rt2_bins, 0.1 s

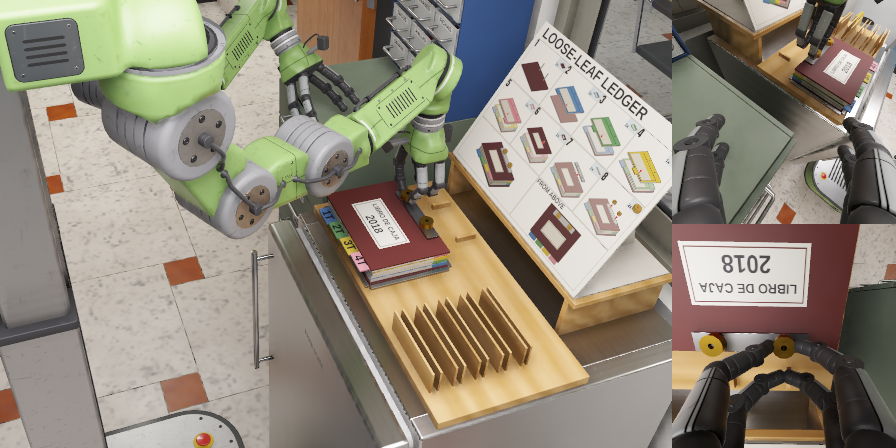R 573 61 82, -1 0 -100, -4 100 0, 19, tips 19 -17 146, 18 18 146, -18 5 142, -18 -5 142. L 488 300 120, 35 -64 -69, -81 -58 12, 126, tips 18 74 147, 18 -74 147, -18 -74 147, -18 74 147. Base. Camera -52 -977 1015, 31 69 -65, 93 -37 5

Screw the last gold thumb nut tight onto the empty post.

0 127 125 128 128 128 86 247 128 128 128 128 128 128 128 128 128 128 128 128 128 128 128 128 128 128 0 128 128 128 128 128 128 128 128 128 128 128 128 128 128 128
